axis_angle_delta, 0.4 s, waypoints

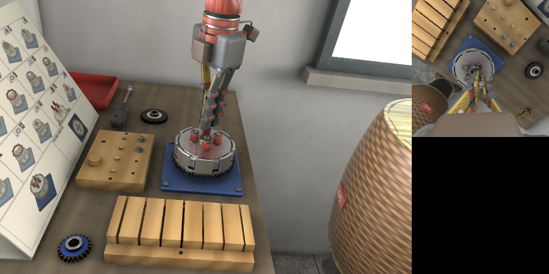R 507 -12 934, 0 -1 -100, 80 -60 1, 6. Base. Camera 432 551 1256, 11 -83 -55, -97 -20 12

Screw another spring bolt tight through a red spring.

position: -0.1 0.0 -0.1; rotation: 0.00 -0.01 -1.00 55.8; gripper: 0.0
base: 0.0 0.0 0.0
